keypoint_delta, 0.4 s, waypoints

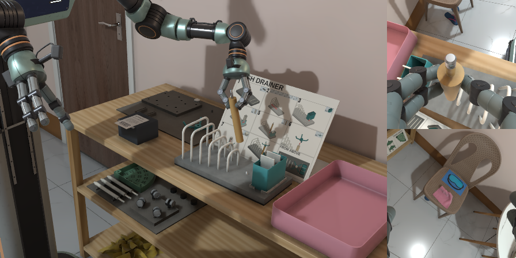R -264 376 804, 48 75 -44, -10 -45 -89, 126, tips 0 -75 146, 12 74 147, -12 74 147. L 137 561 1356, -8 80 -59, -90 20 39, 17, tips 0 18 145, 12 -17 146, -12 -16 147. Base. Camera 1606, 1 43 90, 100 -1 0

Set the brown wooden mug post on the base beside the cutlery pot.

Rt500500500i500500500m500500500 L522529475542472459520481486t500484494i500512496m500514495 B500500500
